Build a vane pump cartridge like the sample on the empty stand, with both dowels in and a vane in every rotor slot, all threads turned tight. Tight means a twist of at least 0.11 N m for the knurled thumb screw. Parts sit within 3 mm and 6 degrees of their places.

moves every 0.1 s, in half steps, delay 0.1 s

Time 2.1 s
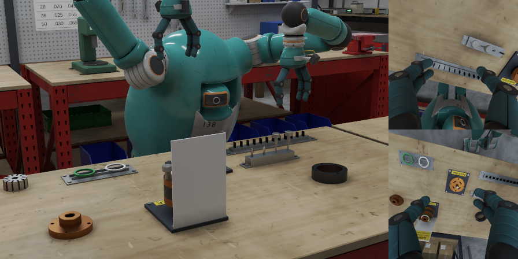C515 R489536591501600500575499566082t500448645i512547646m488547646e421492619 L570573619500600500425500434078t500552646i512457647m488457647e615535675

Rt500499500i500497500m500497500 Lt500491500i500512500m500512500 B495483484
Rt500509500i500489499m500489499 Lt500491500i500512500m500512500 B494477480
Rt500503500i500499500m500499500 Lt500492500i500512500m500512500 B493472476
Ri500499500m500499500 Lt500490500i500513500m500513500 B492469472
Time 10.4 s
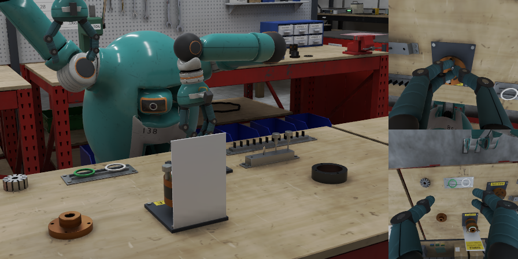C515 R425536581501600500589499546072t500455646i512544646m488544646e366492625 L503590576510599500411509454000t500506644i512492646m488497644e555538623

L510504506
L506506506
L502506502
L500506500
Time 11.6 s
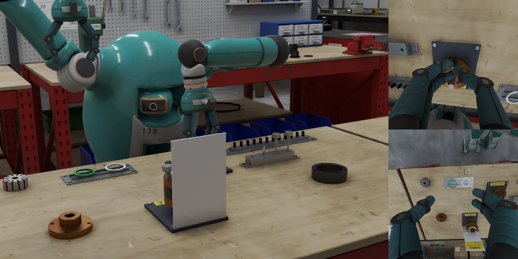C515 R425536581501600500589499546072t500455646i512544646m488544646e366492625 L505594577509600501411509455000t500506644i512492646m488497644e557541624

L500506500
hold
hold
Lt500495498i500508497m500502499
Lt500498500i500503499m500501500
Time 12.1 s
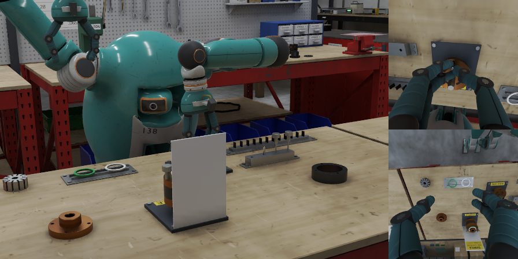C515 R425536581501600500589499546072t500455646i512544646m488544646e366492625 L505595577509600500411509455000t500506644i512492646m488497644e557541624

Lt500501500i500499500m500499500
Lt500502500i500498500m500498500
Lt500503500i500497500m500496500
Lt500504500i500496500m500495500
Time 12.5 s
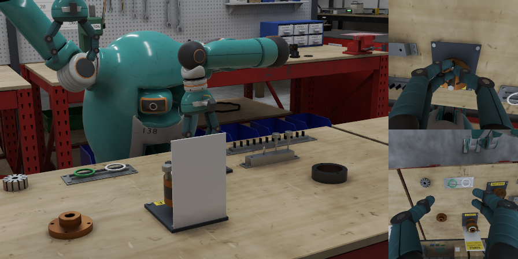C515 R425536581501600500589499546072t500455646i512544646m488544646e366492625 L505595577509600500411509455000t500509645i512489647m488495645e557541624

Lt500507500i500495500m500493501
Li500497500m500493501
Lm500494502
Lt500502501
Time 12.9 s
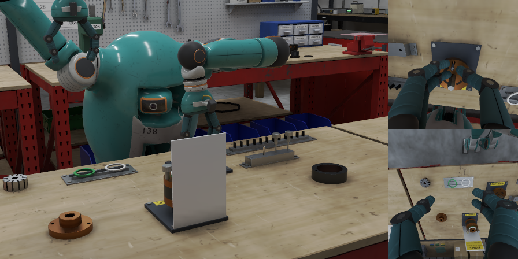C515 R425536581501600500589499546072t500455646i512544646m488544646e366492625 L505595577509600500411509455012t500515645i512486647m488487646e557541624

hold
hold
Lm500499500
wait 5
L500498500
L500482500
L504464502500496500500t500501500i500498500m500499500e498470504
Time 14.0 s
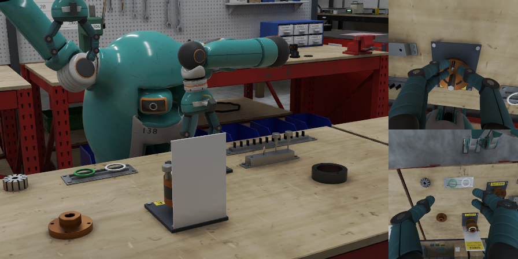C515 R425536581501600500589499546072t500455646i512544646m488544646e366492625 L505593577509600501411509455014t500516646i512486647m488485647e557540624

L524460509500472502500e518472515
L551470519498446504500i500499500
L571486524498428504500
L579492528498416504500
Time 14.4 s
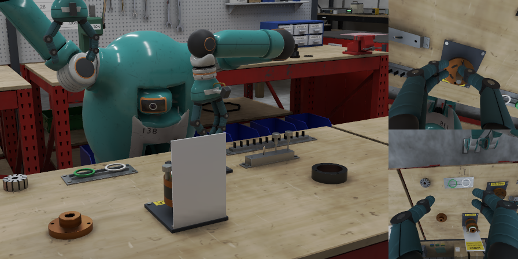C515 R425536581501600500589499546072t500455646i512544646m488544646e366492625 L514587580507600502432506427016t500517646i512484647m488484647e565536629

L581500532498412504500
L581504532498412504500
L581508530498412504500
L581512530496412502500
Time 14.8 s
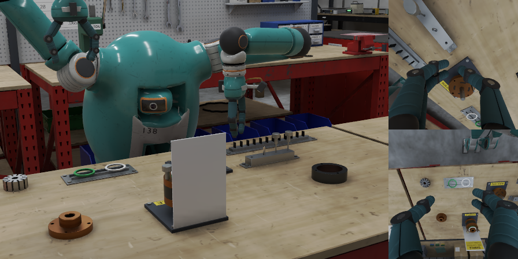C515 R425536581501600500589499546072t500455646i512544646m488544646e366492625 L531588587501600503490503401016t500517646i512484647m488484647e579536642

L579518530496414500500e552498569
L571524528496422500500
L545532519498450500500
L518538507500478500500
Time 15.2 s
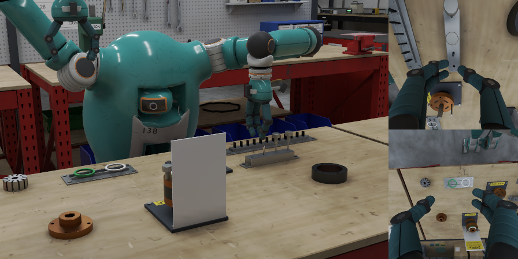C515 R425536581501600500589499546072t500455646i512544646m488544646e366492625 L546593592500600500543500410016t500517646i512484647m488484647e588537654

L504526502
hold
hold
hold
hold
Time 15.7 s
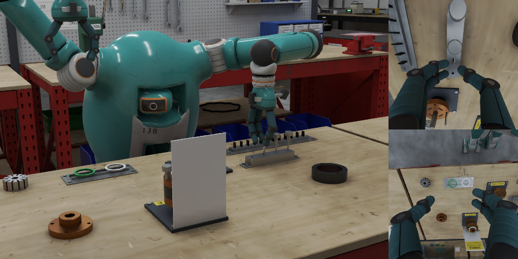C515 R425536581501600500589499546072t500455646i512544646m488544646e366492625 L546596592500600500545500411016t500517646i512484647m488484647e588539654

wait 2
L500514498
L500526498t500495500i500504500m500504500
L500528500t500494500i500505500m500505500
L500522500t500494500i500505500m500505500
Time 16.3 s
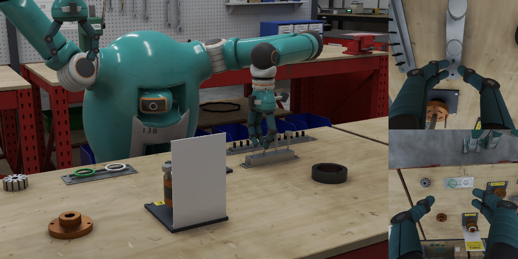C515 R425536581501600500589499546072t500455646i512544646m488544646e366492625 L546599592500600501545501411012t500515646i512486647m488486647e588541654

Lt500494500i500505500m500505500
L500504500t500494500i500505500m500505500
Lt500495500i500505500m500505500
Lt500498499i500501499m500501499
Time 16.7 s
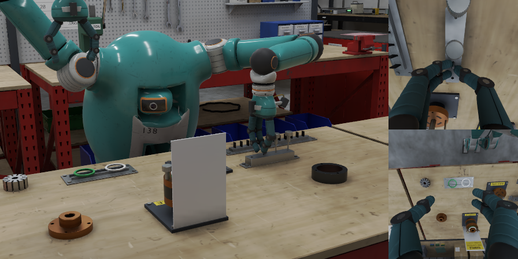C515 R425536581501600500589499546072t500455646i512544646m488544646e366492625 L546602592500600500545500411000t500508646i512491647m488492647e588542654

Lt500495497i500504498m500503498
Lt500492495i500507496m500505497
Lt500490495i500509496m500506497
Lt500492496i500509496
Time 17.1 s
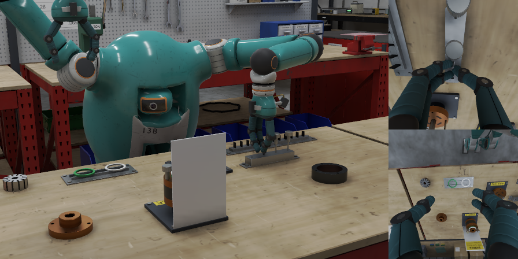C515 R425536581501600500589499546072t500455646i512544646m488544646e366492625 L546602592500600500545500411000t500506645i512491646m488496645e588542654

L500496500i500510496
L500480500
L498460500500504500500
L480446499500520500500
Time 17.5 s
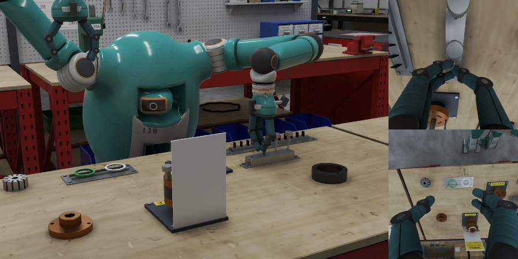C515 R425536581501600500589499546072t500455646i512544646m488544646e366492625 L546599592500600501545501411000t500505644i512491646m488496644e588540654

L458444499502540500500
L432452500504564500500
L414464500506580498500e459482447
L404474501506590496500e450482441
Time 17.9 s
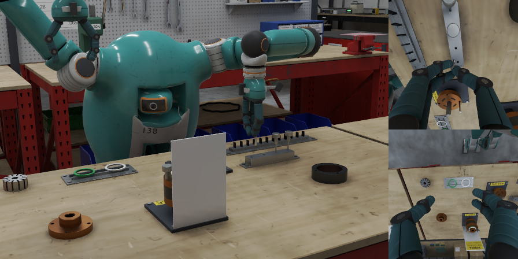C515 R425536581501600500589499546072t500455646i512544646m488544646e366492625 L535588592501600502510502401000t500505644i512491646m488496644e582535646

L404482501506592496500
L404486501504592498500
L406490501504590496500
L408498503502586496500
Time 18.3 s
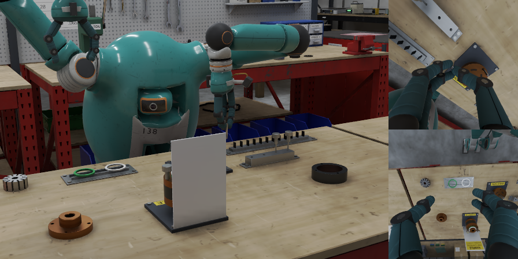C515 R425536581501600500589499546072t500455646i512544646m488544646e366492625 L515584592506600503445506416000t500505644i512491646m488496644e569534633

L414508502502582496500
L440522502500556498500
L472532501500528500500
L492524500500510500500
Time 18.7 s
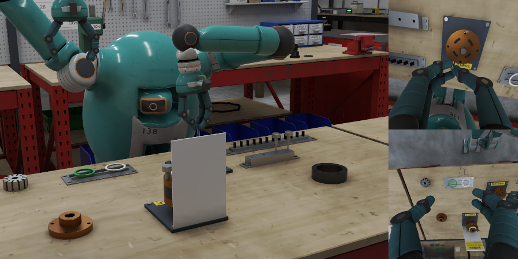C515 R424536581501600500589499546072t500455646i512544646m488544646e366492625 L500587593510599500412509453000t500505644i512491646m488496644e560536626

hold
hold
hold
hold
hold
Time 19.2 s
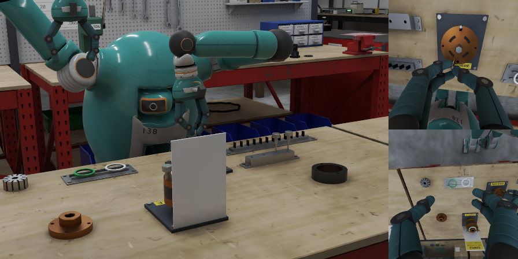C515 R425536581501600500589499546072t500455646i512544646m488544646e366492625 L499589593510599500411509455000t500505644i512491646m488496644e560537626

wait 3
L498502500
L494504502
L490504502
L488504500
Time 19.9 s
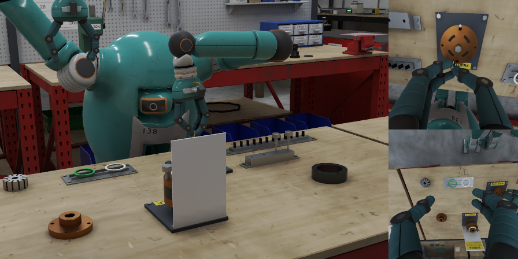C515 R425536581501600500589499546072t500455646i512544646m488544646e366492625 L498590593510599500411509455000t500505644i512491646m488496644e559537626

L488504500t500494497i500511495
L492504500
L498504500
L500506500
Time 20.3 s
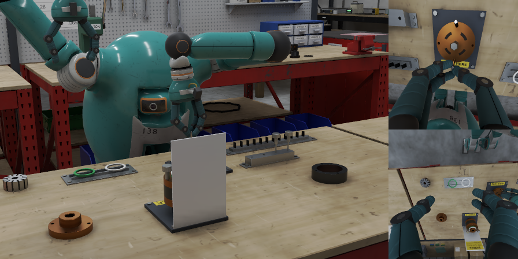C515 R425536581501600500589499546072t500455646i512544646m488544646e366492625 L496590593510599500411509455000t500506644i512492646m488497644e558537625

L500506500
L500506500
L500508500
L500508500
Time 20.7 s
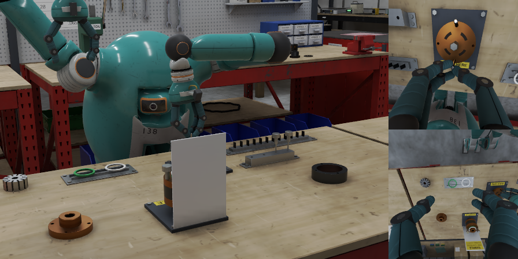C515 R425536581501600500589499546072t500455646i512544646m488544646e366492625 L496592593510599500411509455000t500506644i512492646m488497644e558538625

L500508500
L500508500
L500508500t500495498i500509496m500501499
L500508500t500498500i500506498m500499501
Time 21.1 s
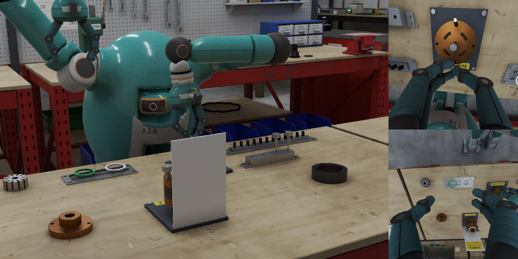C515 R425536581501600500589499546072t500455646i512544646m488544646e366492625 L496594593510599500411509455000t500506645i512492646m488497644e558539625

L500506500t500499500
L500504500
Lt500497499
Lt500495498i500507497m500501499
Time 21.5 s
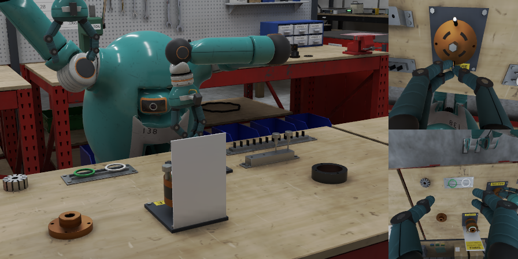C515 R425536581501600500589499546072t500455646i512544646m488544646e366492625 L496594593510599500411509455000t500507645i512492646m488495645e558540625

L500500500t500494498i500508497m500502499
Lt500494497
Li500509496m500503499
hold
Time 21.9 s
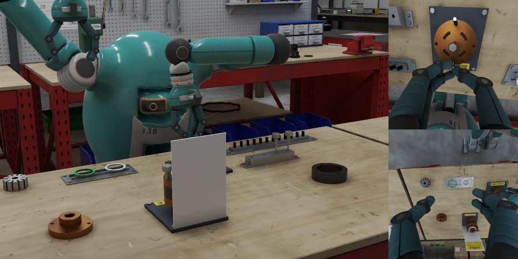C515 R425536581501600500589499546072t500455646i512544646m488544646e366492625 L496594593510599500411509455000t500506645i512492646m488496645e558540625

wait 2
Lt500495498i500507497
Lt500498499i500503499m500501500
Lt500501500i500499500m500499500
Lt500502500i500498500m500498500
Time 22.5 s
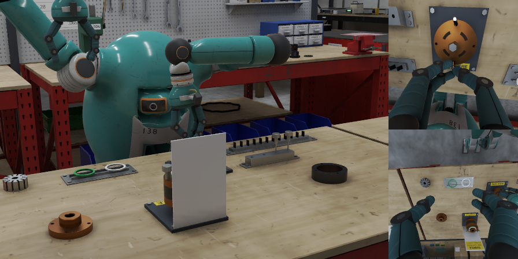C515 R425536581501600500589499546072t500455646i512544646m488544646e366492625 L496594593510599500411509455000t500507645i512491646m488497645e558540625

Lt500503500i500497500m500496500
Lt500504500i500496500m500495500
Lt500507500i500494500m500493501
Li500497500m500493501
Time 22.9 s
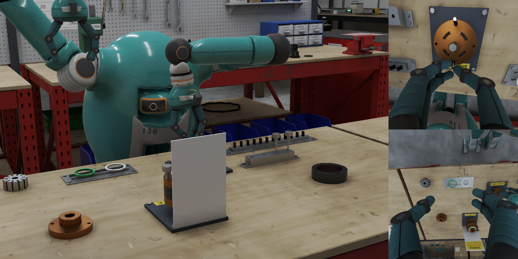C515 R425536581501600500589499546072t500455646i512544646m488544646e366492625 L496594593510599500411509455003t500511645i512488646m488492645e558540625

hold
Lt500502500m500496501
hold
hold
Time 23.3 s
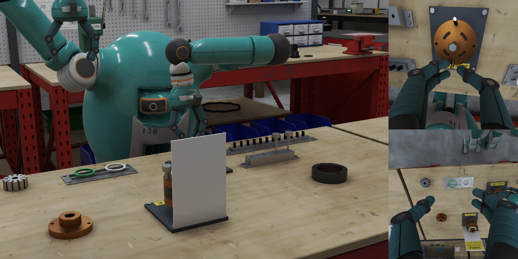C515 R425536581501600500589499546072t500455646i512544646m488544646e366492625 L496594593510599500411509455013t500516645i512485646m488486646e558540625

hold
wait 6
L500492500
L500484502
L502474500
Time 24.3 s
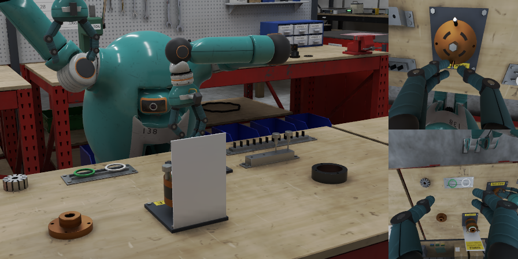C515 R425536581501600500589499546072t500455646i512544646m488544646e366492625 L496593593510599500411509455014t500516645i512485646m488485646e558539625

L502470500t500503500i500497500m500497500
L514470496t500512500i500488500m500488500
L530474489t500519500i500480500m500481500
L546480483t500524500i500475500m500475500
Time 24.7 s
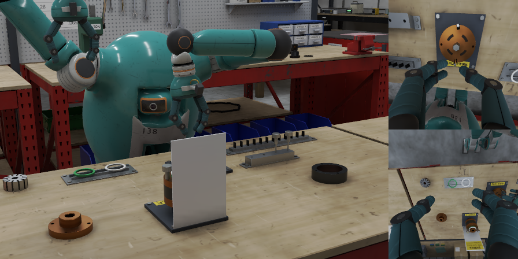C515 R424536581501600500589499546072t500455646i512544646m488544646e366492625 L499587592510599500411509455035t500527645i512475647m488475646e560536626

L557484478498500502500t500526500i500473500m500473500
L561488478t500526500i500473500m500473500
L561490478496500500500
L561494478
